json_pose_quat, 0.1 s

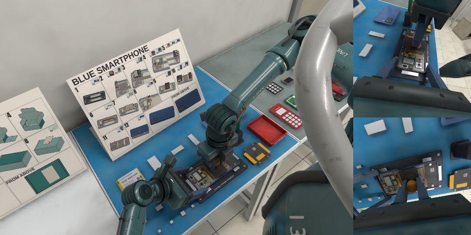R 354 -172 846, 0 0 -100, -25 -97 0, 23. L 376 -89 836, -20 -78 -59, -97 25 0, 77. Base. Camera 151 191 1525, 46 -48 -75, -77 -64 -7
{"right": {"position": [0.354, -0.172, 0.846], "rotation": [0.001, 0.992, -0.126, 0.002], "gripper": 0.023}, "left": {"position": [0.376, -0.089, 0.836], "rotation": [0.359, 0.546, -0.704, 0.277], "gripper": 0.077}, "base": [0.000, 0.000, 0.000]}

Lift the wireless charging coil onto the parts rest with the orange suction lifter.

{"right": {"position": [0.357, -0.174, 0.853], "gripper": 0.000}, "left": {"rotation": [0.359, 0.546, -0.705, 0.277], "gripper": 0.092}}
